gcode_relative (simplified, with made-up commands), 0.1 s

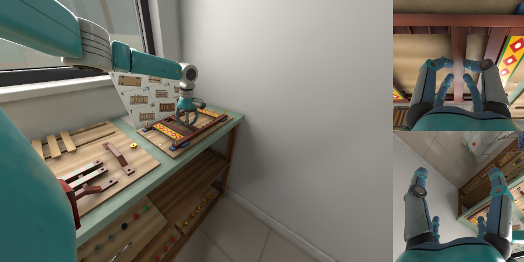R 444 -61 394, 0 0 -100, 0 100 0, 126, tips 0 -73 123, 72 0 123, 0 72 123, -72 0 123. L 514 452 41, -1 3 -100, -70 -72 -1, 29, tips 0 20 122, 21 0 122, 0 -22 122, -22 0 123. Base. Head 42 32. Camera 143 60 331, 63 57 -53, 67 -74 0

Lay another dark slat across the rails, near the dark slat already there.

T2 G91 G1 X-0.3 Y-0.6 Z-0.4 A-0.2 B-0.1 C-0.1 S13.9
